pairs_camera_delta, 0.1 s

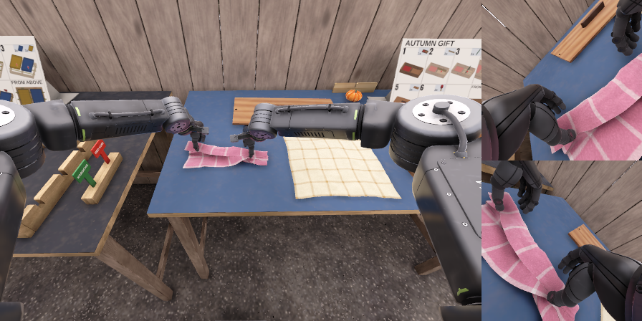R 27 -38 665, -1 69 72, -20 -71 68, 41, tips 12 12 104, 18 66 105, 3 66 105, -11 67 102, -24 69 92. L -143 -59 686, 0 70 72, -15 71 -69, 38, tips 12 -14 104, 18 -64 105, 3 -65 105, -10 -65 102, -23 -67 92. Base. Head 0 46. Camera 483, 0 -69 -72

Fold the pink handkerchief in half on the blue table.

R: position x=+6 y=-15 z=-18 rotation rx=-0.1 ry=+0.7 rz=+0.7 grip=+4 thumb thumb_x=+1 thumb_y=-3 thumb_z=+0 index index_x=+0 index_y=+3 index_z=+0 middle middle_x=+0 middle_y=+2 middle_z=+0 ring ring_x=+0 ring_y=+3 ring_z=+0 little little_x=+0 little_y=+3 little_z=+0 | L: position x=-1 y=-9 z=-15 rotation rx=+0.4 ry=-0.3 rz=-0.4 thumb thumb_x=+0 thumb_y=+0 thumb_z=+0 index index_x=+0 index_y=+1 index_z=+0 middle middle_x=+0 middle_y=+1 middle_z=+0 ring ring_x=+0 ring_y=+1 ring_z=+0 little little_x=+0 little_y=+1 little_z=+0
